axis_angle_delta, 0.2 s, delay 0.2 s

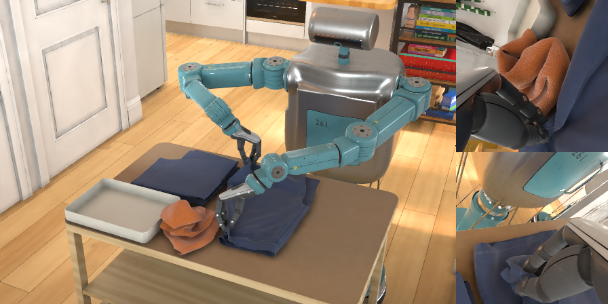R 339 -239 867, 0 0 -100, -52 86 0, 0, tips 14 37 126, 21 53 126, 3 52 127. L 676 -162 836, 44 1 -90, -28 95 -13, 0, tips 15 -37 126, 23 -51 126, 5 -50 127. Base. Camera 1942 439 1829, -80 -38 -47, -43 91 0

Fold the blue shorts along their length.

right position: -2.8 -0.3 -0.5; rotation: -0.02 -0.01 -1.00 9.7; gripper: 0.0; thumb: 0.3 1.9 -0.6; index: -0.1 -1.1 -0.4; middle: 0.1 -0.7 -0.4
left position: 0.0 0.0 0.0; thumb: 0.1 -2.0 -0.7; index: -0.3 1.2 -0.5; middle: 0.0 0.8 -0.4
base: 0.0 0.0 0.0
